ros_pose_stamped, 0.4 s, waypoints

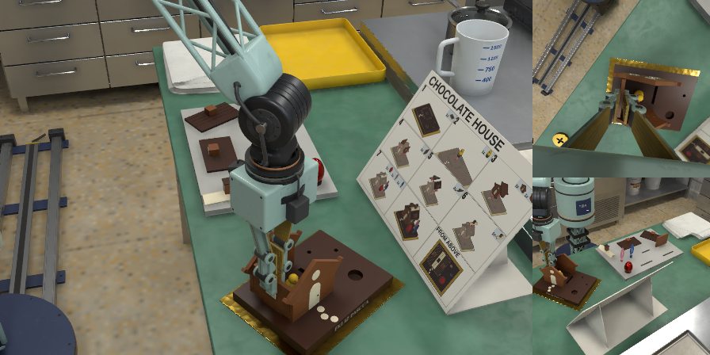R 698 -492 94, -1 0 -100, 85 53 -1, 7. Camera 512 -1253 909, 18 78 -61, 97 -23 0
pose: {position: {x: 0.6984, y: -0.4922, z: 0.0944}, orientation: {x: -0.486, y: -0.874, z: 0.002, w: 0.003}}
gripper: {position: 0.0066}

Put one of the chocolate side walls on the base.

pose: {position: {x: 0.6986, y: -0.4922, z: 0.0916}, orientation: {x: -0.485, y: -0.874, z: 0.001, w: 0.002}}
gripper: {position: 0.0046}
